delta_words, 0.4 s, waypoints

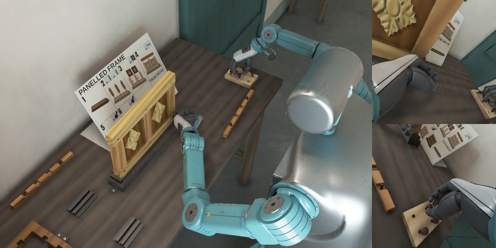R 231 1188 1320, 0 100 0, -100 0 4, 17, tips 15 31 124, 24 63 125, 6 64 125. L 29 1174 1073, 50 31 81, 86 -20 -46, 4, tips 15 -37 125, 21 -56 125, 4 -56 125. Base. Camera 1239, 0 76 65, 100 0 0

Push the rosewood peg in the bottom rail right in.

R left 1 down 7 tipaway 0 close 11t501509498i500494499m500495499 L left 13 up 1 away 4 cw 1 open 2t500500500i500500501m501497502 B500500500
